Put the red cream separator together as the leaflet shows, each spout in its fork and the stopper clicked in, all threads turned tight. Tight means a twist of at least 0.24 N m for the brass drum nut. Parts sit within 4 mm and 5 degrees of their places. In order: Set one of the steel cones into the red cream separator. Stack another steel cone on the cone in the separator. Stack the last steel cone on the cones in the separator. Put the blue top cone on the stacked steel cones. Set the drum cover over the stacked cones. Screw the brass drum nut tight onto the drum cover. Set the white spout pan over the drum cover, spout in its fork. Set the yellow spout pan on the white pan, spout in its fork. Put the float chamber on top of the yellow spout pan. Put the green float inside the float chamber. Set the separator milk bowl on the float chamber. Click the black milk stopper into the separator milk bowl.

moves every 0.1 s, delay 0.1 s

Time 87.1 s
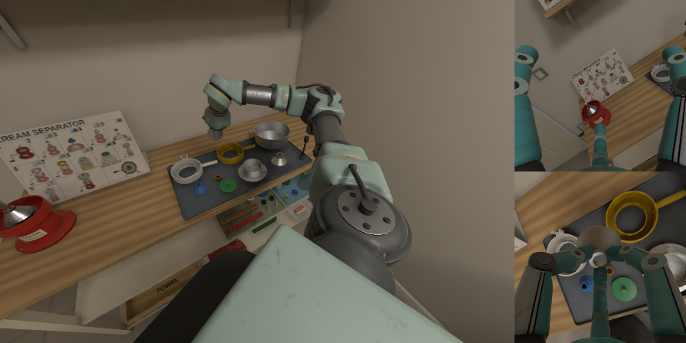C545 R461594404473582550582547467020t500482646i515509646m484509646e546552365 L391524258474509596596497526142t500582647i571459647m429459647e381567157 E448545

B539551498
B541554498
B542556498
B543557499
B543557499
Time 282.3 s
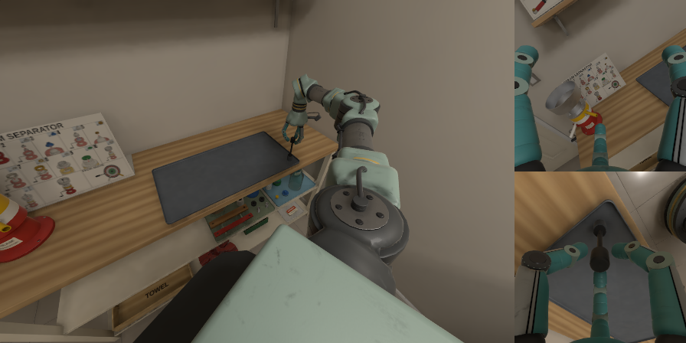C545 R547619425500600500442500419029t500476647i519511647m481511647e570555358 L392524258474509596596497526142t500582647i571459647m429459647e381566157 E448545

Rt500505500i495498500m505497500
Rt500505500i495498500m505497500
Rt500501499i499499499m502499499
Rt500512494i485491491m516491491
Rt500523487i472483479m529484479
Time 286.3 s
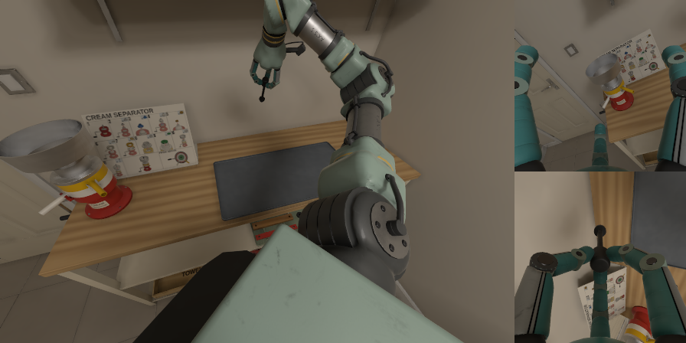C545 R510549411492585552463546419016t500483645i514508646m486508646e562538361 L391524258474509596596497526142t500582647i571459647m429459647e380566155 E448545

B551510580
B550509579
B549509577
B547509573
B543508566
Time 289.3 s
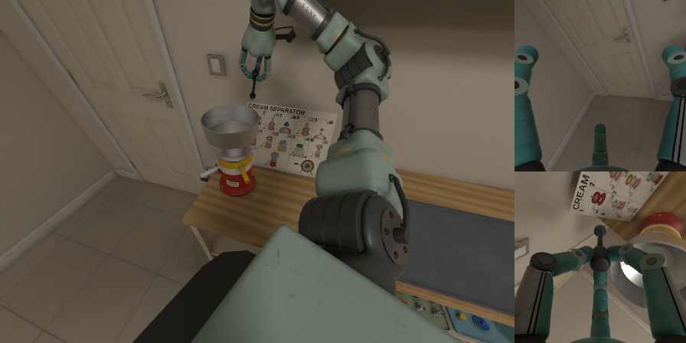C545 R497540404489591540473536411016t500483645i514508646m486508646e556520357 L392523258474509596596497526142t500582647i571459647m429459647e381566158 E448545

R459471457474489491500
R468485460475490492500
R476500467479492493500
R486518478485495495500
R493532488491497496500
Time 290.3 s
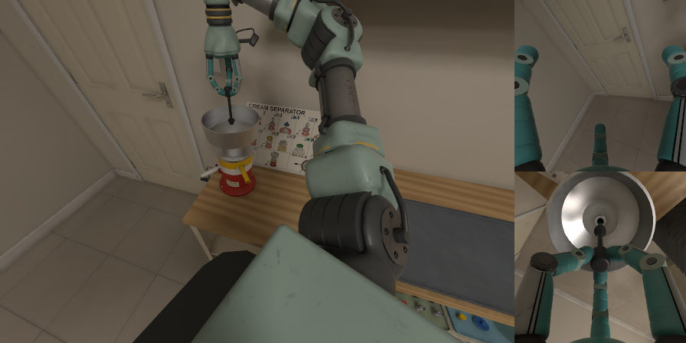C545 R481551385500600500492500400016t500483645i514508646m486508646e542518359 L392524258474509596596496526142t500582647i571459647m429459647e381566157 E448545

R500519498
hold
R500503499
R501500499
hold
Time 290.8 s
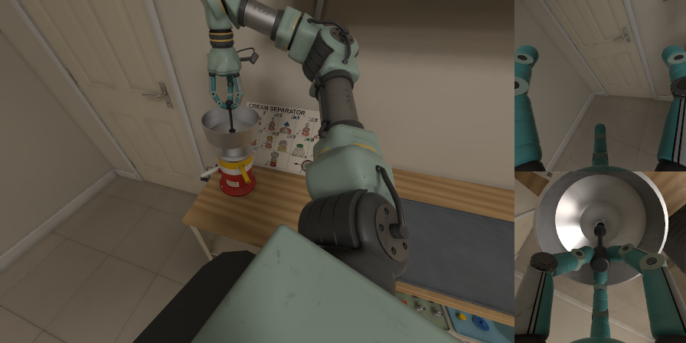C545 R481558385500600500492500400016t500483645i514508646m486508646e543522361 L392524258474509596596496526142t500582647i571459647m429459647e381566158 E448545

hold
R501500499
R501502499
R501506498
R501509498
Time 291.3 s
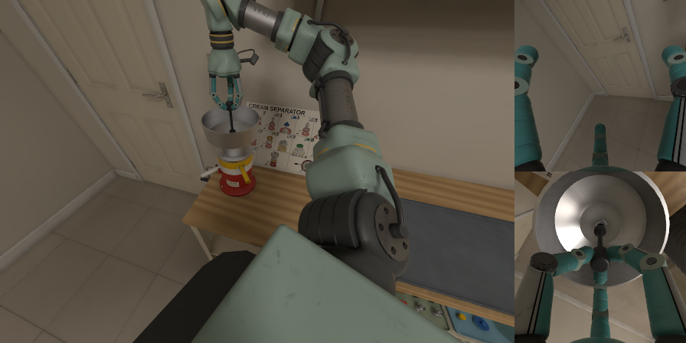C545 R481560385500600500492500400016t500483645i514508646m486508646e543523361 L392524258474509596596496526142t500582647i571459647m429459647e381566158 E448545

R501510498
R501510498
R501508498
R500505499
hold
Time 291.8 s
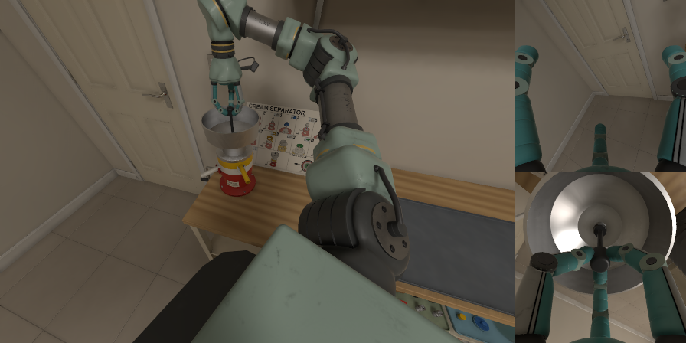C545 R481564385500600500492500400016t500483645i514508646m486508646e544525362 L392524258474509596596496526142t500582647i571459647m429459647e381566158 E448545

hold
hold
R501501499
R501504499m534479469
R501508499
R501511499
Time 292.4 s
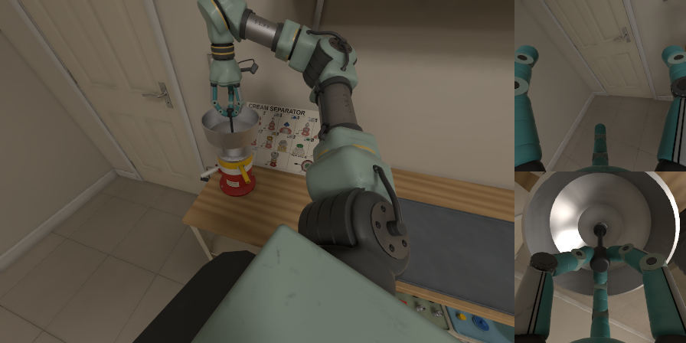C545 R480564385500600500492500400016t500483645i514508645m486508646e544526362 L392524258474509596596496526142t500582647i571459647m429459647e381566158 E448545

R502513499
R502514500t500528482i466480471m534480471
R502513501
hold
R502511501
R502509501
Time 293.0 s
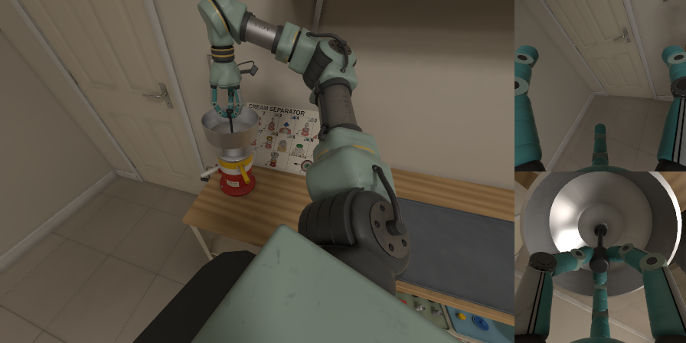C545 R480565385499600501492501400016t500483645i514508645m486507645e544527363 L391524258474509596596496526142t500582647i571459647m429459647e381566159 E448545

R502503501
R502497501
R502494501
R502491500
hold
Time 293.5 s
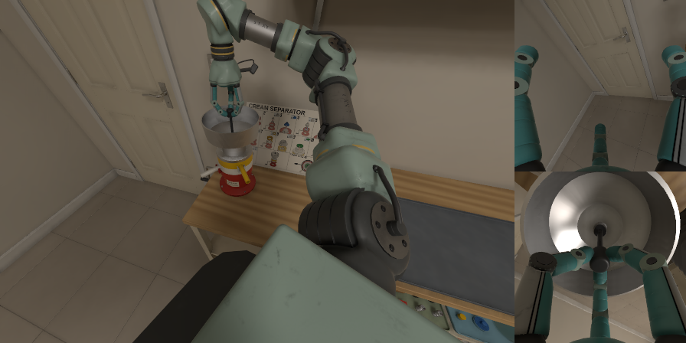C545 R481564385500600500492500400016t500483645i514508645m486508646e544526362 L392524258474509596596496526142t500582647i571459647m429459647e381566157 E448545

R502492497500500500500
hold
hold
hold
R500499499
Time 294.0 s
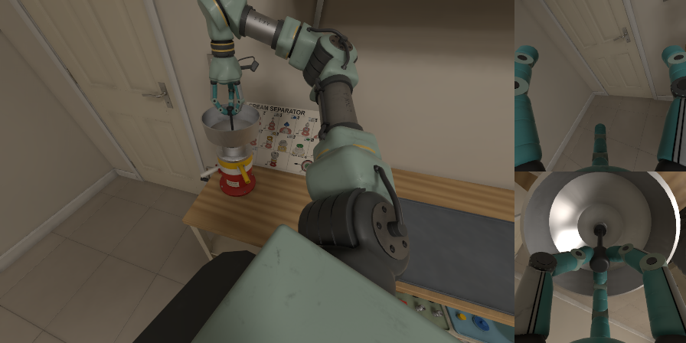C545 R481563385500600500492500400016t500483645i514508645m486508646e544525362 L392523258474509596596497526142t500582647i571459647m429459647e381566157 E448545

R500499499
R500500499
R500501499
R499502499
R499502499
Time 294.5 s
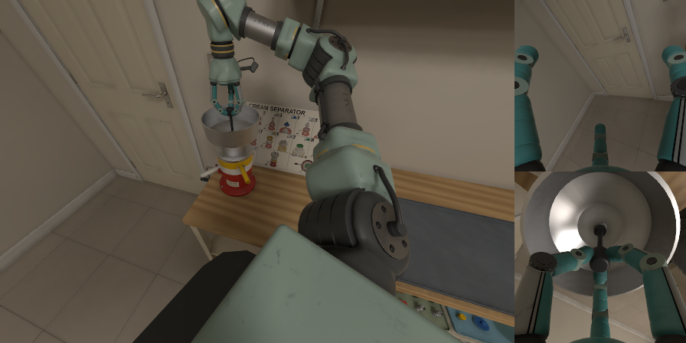C545 R480564385500600500492500400016t500483645i514508645m486508646e544525362 L392523258474509596596496526142t500582647i571459647m429459647e381566157 E448545

R499501499
R500500499
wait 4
R500500500
hold
hold
Rt500522488i473484480m527484480
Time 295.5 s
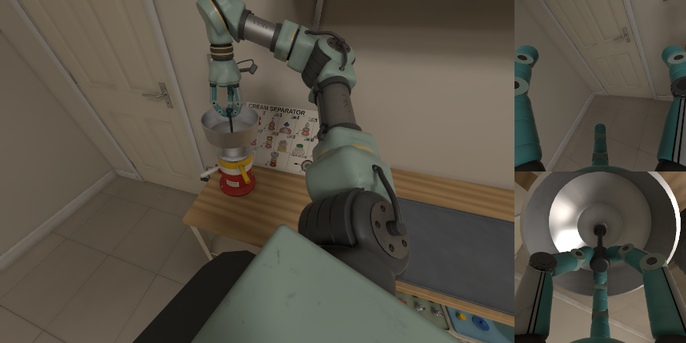C545 R480565385500600500492500400017t500483645i515508645m486508646e543526362 L392524258474509596596496526142t500582647i571459647m429459647e381566158 E448545

Rt500508497i490494495m510494495
Rt500499500i501500500m499500500
Rt500498500i501501500m498501500
Rt500497500i502501500m498501500
Rt500496500i502501500m497502500
Rt500490500i509505500m490506500
Rt500492500i510506500
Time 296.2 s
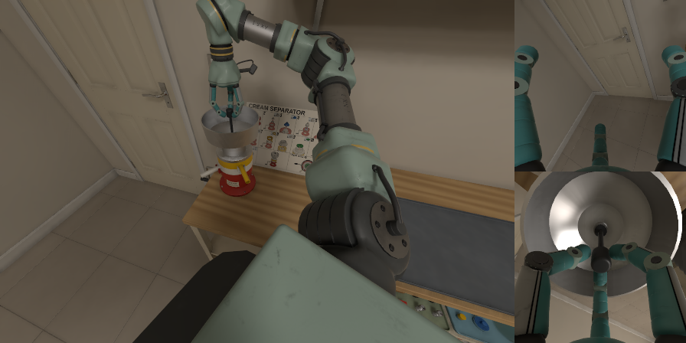C545 R480565385500600500492500400034t500474646i522512646m479512646e543526362 L392524258474509596596496526142t500582647i571459647m429459647e381566158 E448545

R501499498t500495501i508504501
Rt500498501i503502501
R501498498
R501494499i499500500
R501488500m500500501
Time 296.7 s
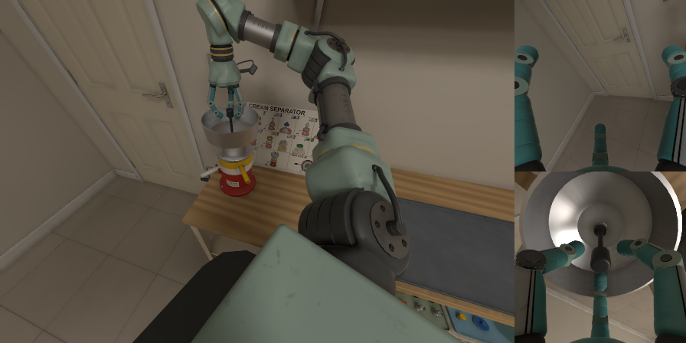C545 R480564385500600500492500400044t500470647i527515647m474515646e543526362 L392524258474509596596496526142t500582647i571459647m429459647e381566158 E448545

R504480503504501502500
R508474507508503503500
R516470513514505506500
R524469520520507508500
R535472526525509510500
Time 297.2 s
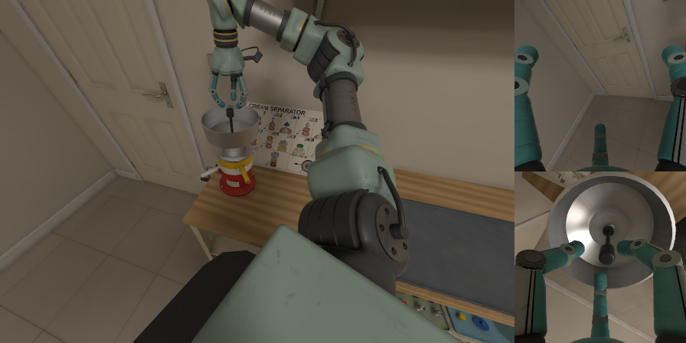C545 R484554390495599514486513402044t500470647i526515647m474515647e549523360 L392524258474509596596496526142t500582647i571459647m429459647e381566158 E448545

R544477529527511510500
R547482528524512508500
R545486524520511506500
R536490517514509504500
R526494510508506502500
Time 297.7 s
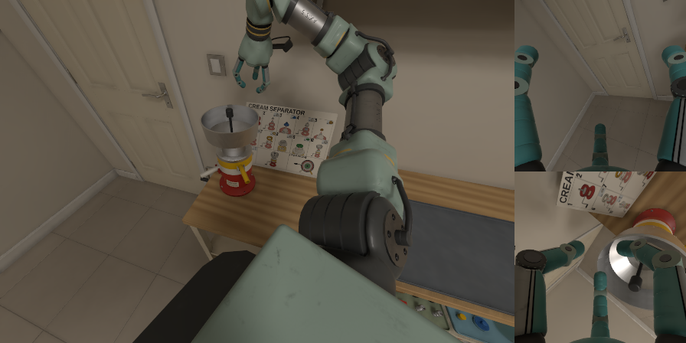C545 R502547402489587547468542415044t500470647i526515647m474515647e567530357 L392523258474509596596497526142t500582647i571459647m429459647e381566158 E448545

R515496504504504501500
R507498501
hold
hold
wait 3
R501497498
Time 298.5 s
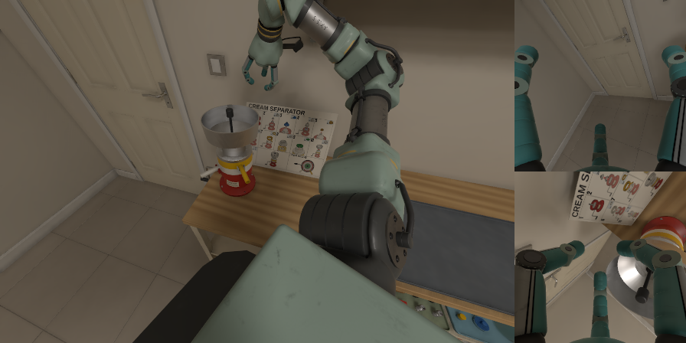C545 R506546404490586550465544418044t500470647i526515647m474515647e570531356 L392524258474509596596496526142t500582647i571459647m429459647e381566158 E448545

hold
hold
hold
hold
hold
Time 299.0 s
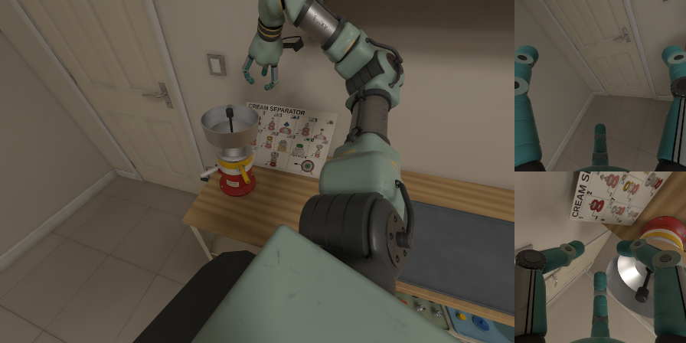C545 R506546404490586550465544418044t500470647i526515647m474515647e570531356 L392524258474509596596496526142t500582647i571459647m429459647e381566158 E448545

hold
hold
hold
hold
hold
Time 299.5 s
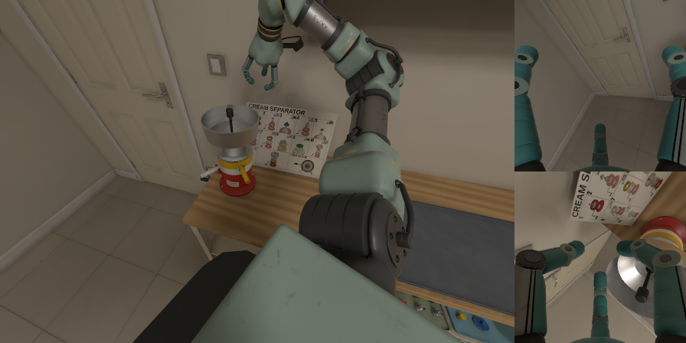C545 R506546404490586550465544418044t500470647i526515647m474515647e570531356 L392524258474509596596496526142t500582647i571459647m429459647e381566158 E448545

done
